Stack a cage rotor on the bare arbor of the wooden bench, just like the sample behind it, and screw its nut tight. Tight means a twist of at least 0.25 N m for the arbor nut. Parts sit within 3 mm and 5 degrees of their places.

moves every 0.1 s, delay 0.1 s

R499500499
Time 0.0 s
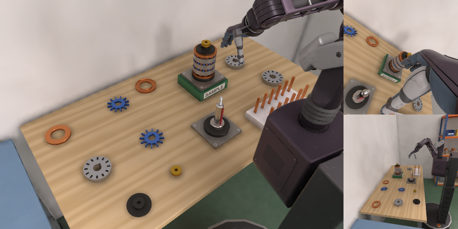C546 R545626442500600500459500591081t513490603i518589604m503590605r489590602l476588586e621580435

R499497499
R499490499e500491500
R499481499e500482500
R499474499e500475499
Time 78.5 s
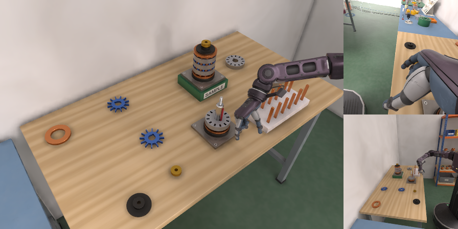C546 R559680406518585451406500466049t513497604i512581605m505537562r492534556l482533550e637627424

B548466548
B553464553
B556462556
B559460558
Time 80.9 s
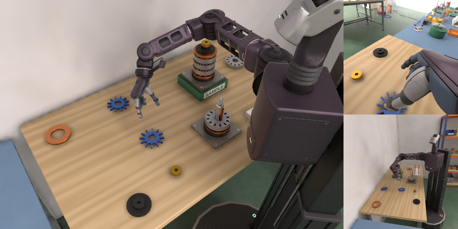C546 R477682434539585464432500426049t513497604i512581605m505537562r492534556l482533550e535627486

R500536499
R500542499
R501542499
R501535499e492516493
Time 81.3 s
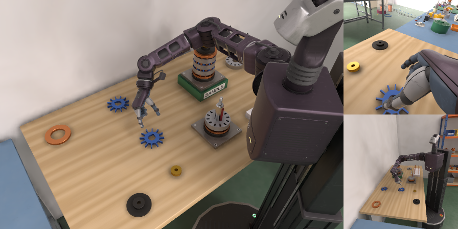C546 R477696434539585464432500426049t513497604i512581605m505537562r492534556l482533550e533634485

R501525499
R500512499
hold
hold
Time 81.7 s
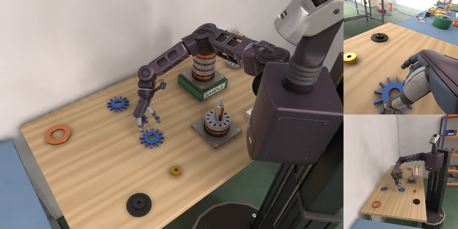C546 R477705434539585464432500426049t513497604i512581605m505537562r492534556l482533550e531639482

hold
R501508499
R501516499
R501524499
R500524499
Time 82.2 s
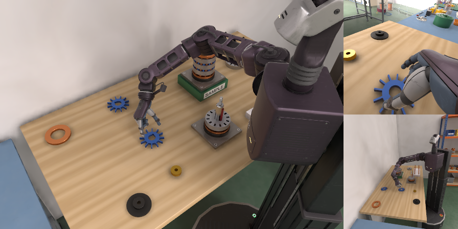C546 R477709434539585464432500426049t513497604i512581605m505537562r492534556l482533550e530640482

R500523499
R500519499
R501514499
R501510499
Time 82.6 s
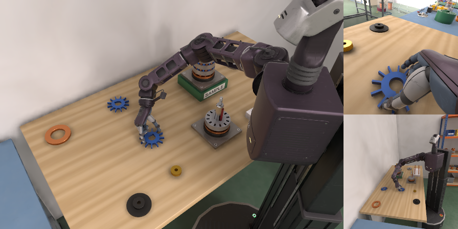C546 R477718434539585464432500426049t513497604i512581605m505537562r492534556l482533550e529646479

R501506499
hold
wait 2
R500500499500499500500
R500501500
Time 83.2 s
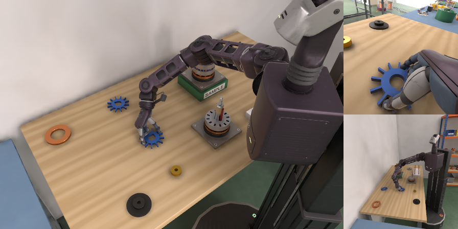C546 R477720434539585464432500426049t513497604i512581605m505537562r492534556l482533550e529648478

R500502499
R500499499
R501499499t498500500
Rt498501500
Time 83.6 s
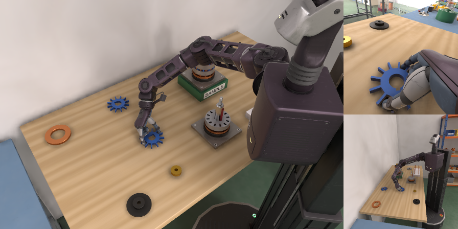C546 R477720434539585465433500426049t514497604i513581605m505537562r492534556l482533550e528648477

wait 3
Rt499504500i500495500
Rt499505500i500494500
Rt499505500i500494500
Rt500505500i500494500
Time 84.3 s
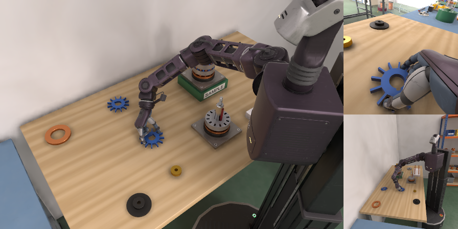C546 R477720434539585465433500426045t513500604i513577605m505537562r492534556l482533550e528648478

Rt500505500i500494500
Rt499505500i500499500
Rt499505500
Rt499508500i500490500m500500499r500500499
Rt500519499i501478498m500500497r500500498l500500498
Rt501529496i503467494r500500497
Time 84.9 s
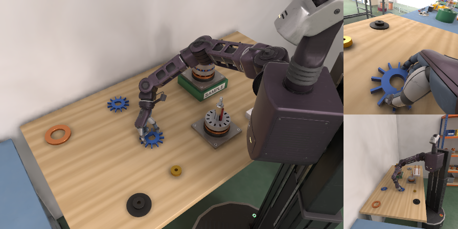C546 R477720434539585465433500426037t513505604i513573605m505537562r492534555l482533550e528648478

Rt501530495m500500497l501500498
Rt502532494i504468493m500500497r500500498l501500498
Ri503469493r500500498
Rm500500497r500500498l500500498
R501498499t501531494r500500498l500500498
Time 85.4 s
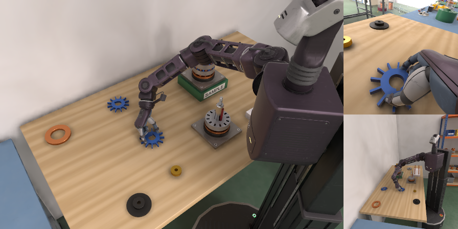C546 R477720434539585465433500426035t514506605i514571605m505537558r492534552l483533547e528648478

R500495499
R500491499t502531494m500500498r500500498l500501498
R500484499
R500477500500501500500
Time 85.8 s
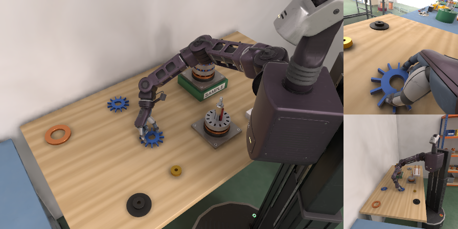C546 R477719434540585465433500426035t513506605i513571605m505537555r492533550l482533545e529647478

R500472502500503500500m500501498r500501499l500501499
R499472507500507500500
R498475514500513500500
R496479520500517500500
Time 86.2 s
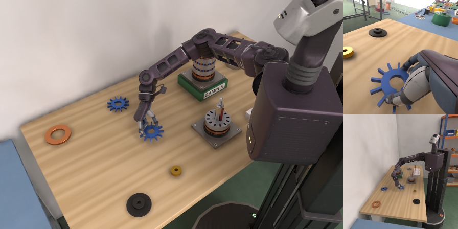C546 R477710435538585463430500429036t513506605i513571605m505538553r492534548l482535543e532642482

R496481523500520500500t503531494r499501499
R495481524500521500500e522484513
R496482524500522500500e521484512
R495482525500522500500
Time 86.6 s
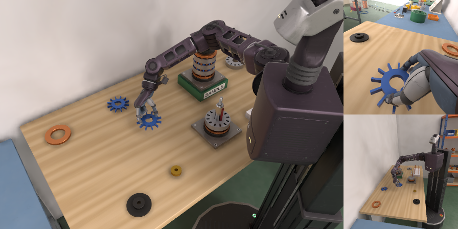C546 R474702444528585455414501449036t513506605i513571605m505538552r491535547l482535543e540637487

R496482524500522500500
R496482524500521500500
R496481524500522500500
R496482524501522500500
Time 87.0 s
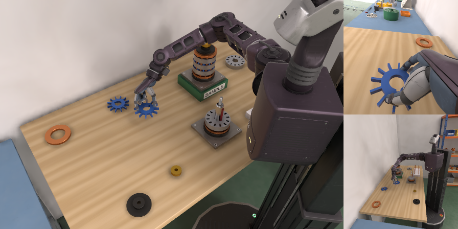C546 R472696453513585449403501476036t513506605i513571605m505538552r491535547l482535543e548631491

R495481524501522500500
R495482523500521501500
R496481523500521501500
R496482522500522500500
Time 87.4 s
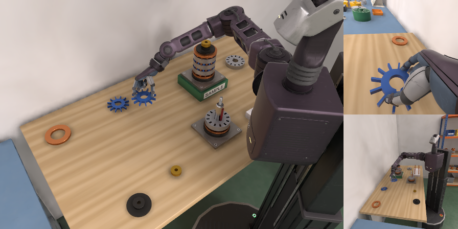C546 R469689463498585448400500505036t513506605i513571605m505538552r491535547l482535543e555627493

R495481522500522500500
R495482522500522500500
R495482523500522500500
R496482523500522500500
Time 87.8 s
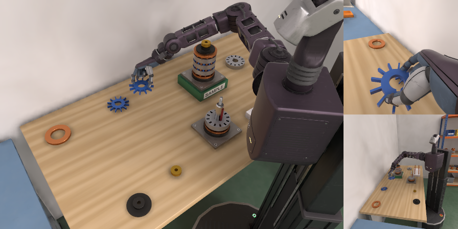C546 R467682472482585450406500534036t513506605i513571605m505538552r491535547l482535543e560624494

R495481523500522500500
R495482522500522500500
R495482522500522500500e501495500
R495482522501522500500e498495499
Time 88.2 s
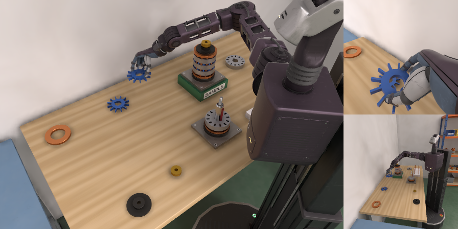C546 R464676482469585458420500560036t513506605i513571605m505538552r491535547l482535543e562623495

R495482522501522500500e496495499
R495483522500522500500e494496499
R495482521500522500500e492495499
R495483519500520500500e492496499
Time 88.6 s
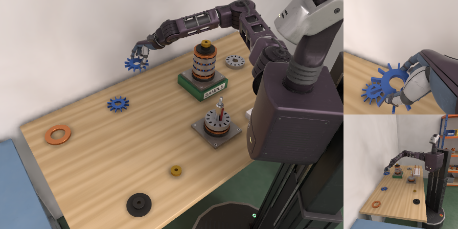C546 R462669492458585469441500581036t513506605i513571605m505538552r491535547l482535543e561621494

R496486515501516500500e493497499
R498490510501511500500e495497499
R499494505e497496499
hold
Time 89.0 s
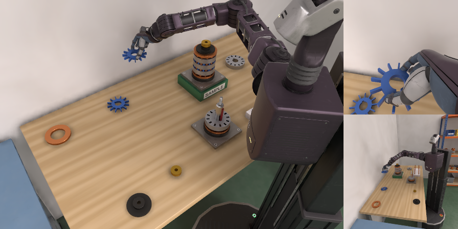C546 R460664499452585479460500592036t513506605i513571605m505538552r491535547l482535543e558620494

hold
R501499498
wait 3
R501499498
hold
hold
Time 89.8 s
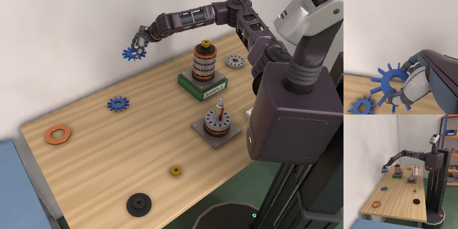C546 R459664499452585480462500592036t513506605i513571605m505538552r491535547l482535543e557619494

hold
B499501499
R500498498 B495505497
B487512493
B479520489
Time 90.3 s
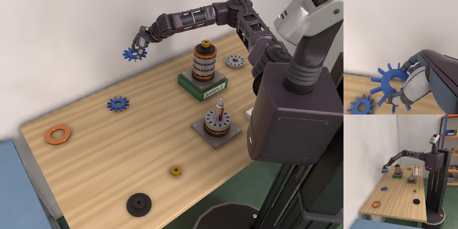C546 R461664499452585480462500593036t513506605i513571605m505538552r491535547l482535543e558619493

B472528485
B466534481
B461539478
B456544475
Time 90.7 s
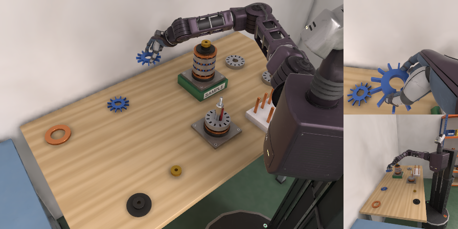C546 R477663490451585483466500594036t513506605i513571605m505538552r491535547l482535543e572619482

B453548474
R502498498 B450550473
B450551472
B450551471
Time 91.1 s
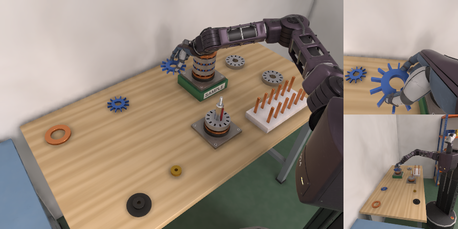C546 R503663476450585486474500596036t513506605i513571605m505538552r491535547l482535543e596619461

B451550472
B453547474
B457543476
B462538478
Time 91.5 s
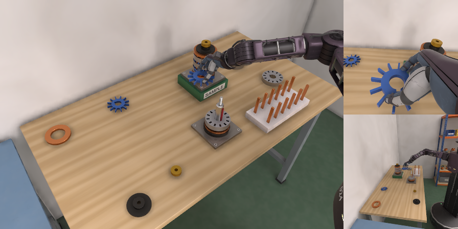C546 R528663459449585490481500598036t513506605i513571605m505538552r491535547l482535543e620619437

B468532482
B474526486
B481519490
B489511494
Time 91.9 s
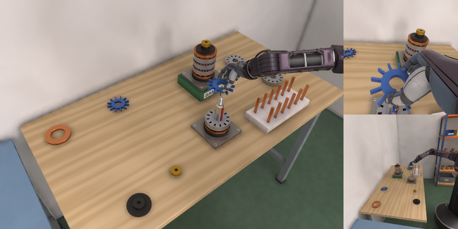C546 R543663447448585493486500599036t513506605i513571605m505538552r491535547l482535543e635619419

hold
hold
hold
hold
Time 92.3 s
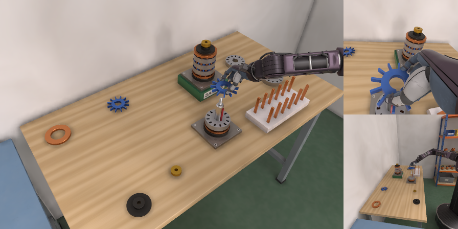C546 R545664446448585493487500599036t513506605i513571605m505538552r491535547l482535543e638619416

hold
hold
hold
hold
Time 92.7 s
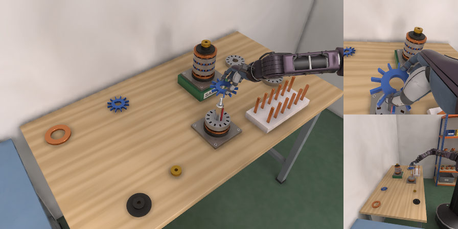C546 R545663446448585493487500599036t513506605i513571605m505538552r491535547l482535543e638619416

R499507499499500500500
R499515499499501500500
R499523500499501500500
R499525500
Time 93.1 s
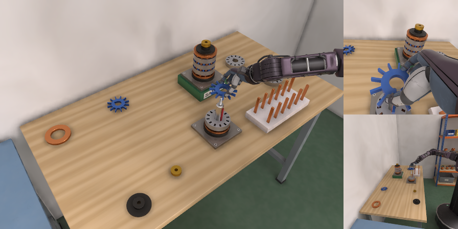C546 R544668446448585493487501599036t513506605i513571605m505538552r491535547l482535543e637620416

R500526499499500500500
R500524498
R500519498
R500513499
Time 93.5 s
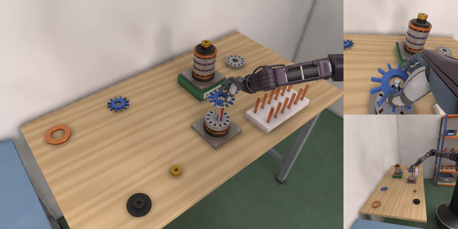C546 R544678446448585492487502599036t513506605i513571605m505538552r491535547l482535543e635622416

R501507499
hold
hold
hold
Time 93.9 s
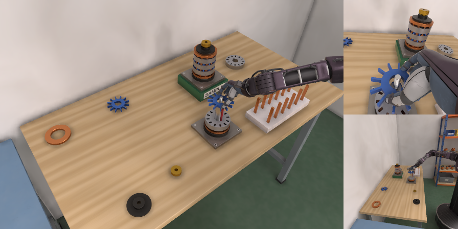C546 R544681446448585492487502599036t513506605i513571605m505538552r491535547l482535543e634623416

hold
hold
R500498499
Rt504531494r500501499
hold
R500498499
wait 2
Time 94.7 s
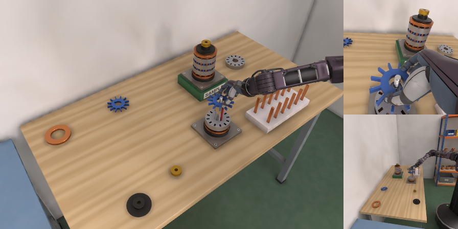C546 R544681446448585492487502599036t515506605i512571605m505538552r491536547l482535543e634623416

R501499498501500500500
R501501498502499500500t500531494
R501503498
R500504499502499499500
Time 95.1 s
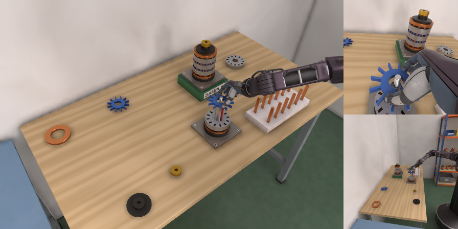C546 R544681446448585493487501599036t515506605i512571605m505538552r491536547l482535543e634623416

R500504499502499499500
R501503499502498499500
R501503498502499500500
R501503499
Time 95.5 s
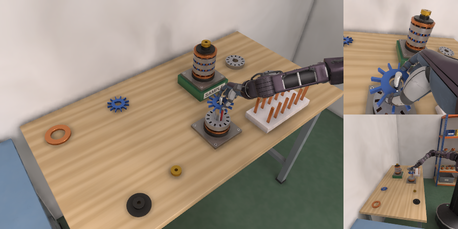C546 R544683447449586494485498599036t514506605i512571605m505538552r491536547l482535543e633624416

R500503498
R500503499
R501503498
R501503499
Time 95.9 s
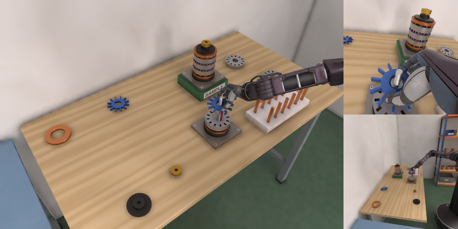C546 R544685446449586494485498599036t514506605i512571605m505538552r491536547l482535543e633624416

R501503499
R500503499
R500503499
hold
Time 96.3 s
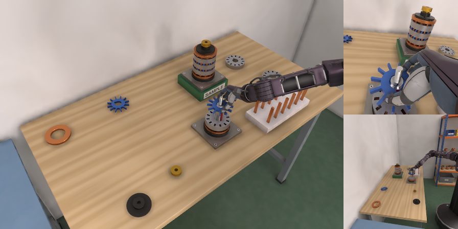C546 R544687446449586494485498599036t514506605i513571605m505538552r491536547l482535543e633625416

hold
hold
R501504499
R501511499
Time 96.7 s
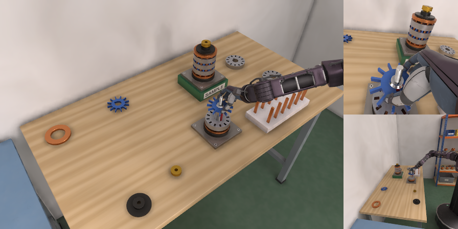C546 R544687446449586494485498599036t514506605i513571605m505538552r491536547l482535543e632625416

R501517499e494504500
R501519499500499500500e493504500
R501520499e491505500
R501520499
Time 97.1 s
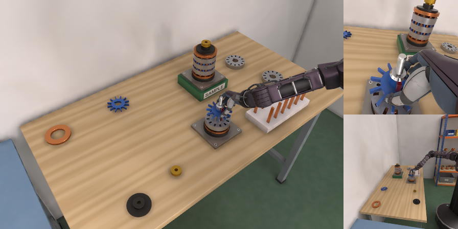C546 R544694446449586494484498599036t514506605i513571605m505538552r491536547l482535543e630627416

R501517499
R501513499
R501509499
R501506499
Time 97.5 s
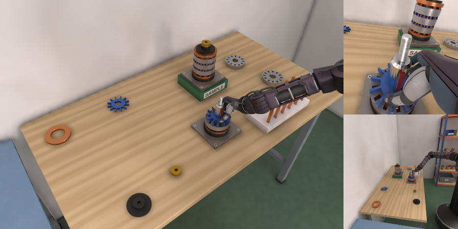C546 R544701446449586494484498599036t514506605i513571605m505538552r491536547l482535543e627629416

R501503499
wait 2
Rt499516499i501484499
R500499499t499500500i499500500
R500498499t500498500i500502500
R500497499t500496500i500504500
R501492499t499492500i500509500m500499502r500500501l500500501
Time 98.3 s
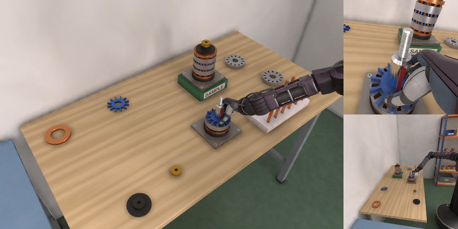C546 R544702446449586494484498599039t515504605i512573605m505538552r491536547l482535543e627630416

R500485499500500500500t498492500i500508500m500500505r500498505l501498502
R500471499t498496500i500504500m500500505r500499504l500499504
R500459498t499500500m500500505r500498504l500499503
R500449498t500502500m500500504r500499504
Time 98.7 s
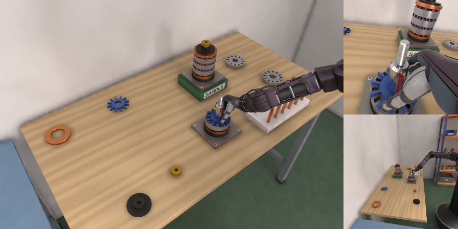C546 R544697447449586494484498599051t513496605i512581605m505537557r492534550l482533545e629628416

R500447498m500499504r500500504l500500501
R499452499l500500501
R499461499l500500501e507488499
R499476499m500500501r500500501l500500501
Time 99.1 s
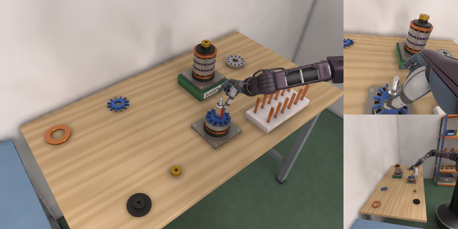C546 R544677446449586494484498599049t513498605i512581606m505537561r492534555l482533547e635623416

Rl500500501
Rl501500501
Rl501500501
hold
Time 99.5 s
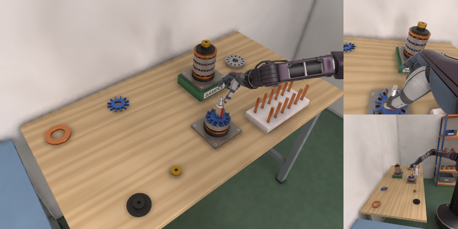C546 R544672446449586494484498599048t513498605i512581606m505536562r492534556l482533549e636620416

Rt499499500i501502500m500500501l500500501
Rt499492499i502509497m499504511r500499504l500500502
Rt499482493i503519491m498521528r499507525l500499512
Rt499477488i504521488m498555531r497537540l497516534
Rt500479486i504519488m499567517r498570529l494551533
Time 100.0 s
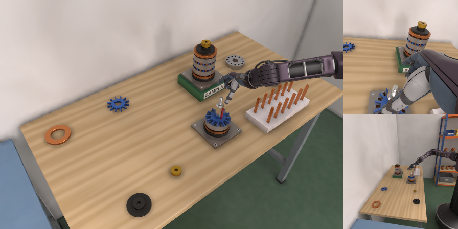C546 R544672446449586494484498599072t512486601i515594600m504547584r491535572l482532557e636621416

Rt501488490i503512491m500549501r499568507l491569509
Rt501495495m501522494l494554489
Rt500498498m500509495r500516492l499524485
Rt500499499i500501500l501508492
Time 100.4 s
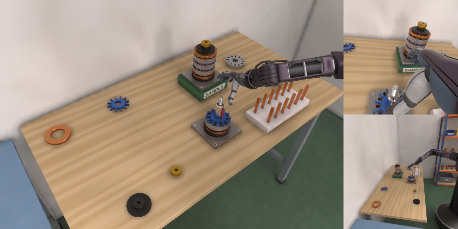C546 R544672446449586494484498599081t513469590i518609590m504606593r489607590l474600576e636621416

R501497496500498499500r500502498l500504495
R504494490501494498500r500501499
R507490481501489496500m500501500
R510486473502484495500
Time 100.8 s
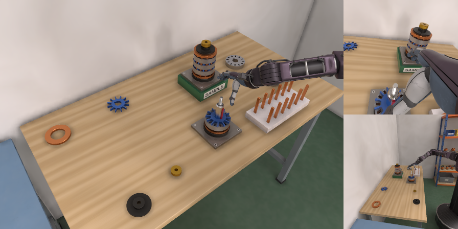C546 R545670444451587492480498598081t513469589i518610590m503610590r489611588l474605570e637620416

R511484468502480494500
R512485465502479493500
R512489464503478493500
R512493464504478494500
